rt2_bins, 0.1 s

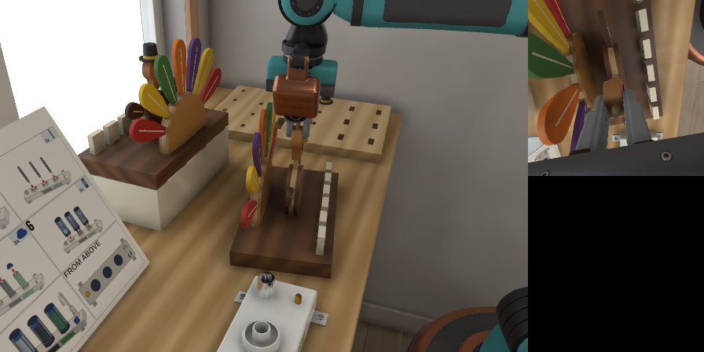R 578 116 196, 0 0 -100, -99 -17 0, 17. Base. Camera 395 855 554, 27 -82 -51, -95 -33 3

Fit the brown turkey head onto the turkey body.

0 128 128 126 128 128 128 254 128 128 128
